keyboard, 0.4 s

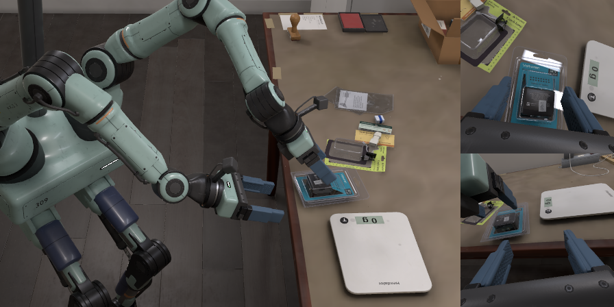R 104 967 1047, 93 34 17, 18 0 -98, 78. L 225 965 1162, 62 78 2, 15 -10 -98, 76. Camera 1034, 1 63 78, 100 -2 0

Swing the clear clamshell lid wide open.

R> d39 f1 w54 L> d12 f2 w24 k13 e4 j9 x16
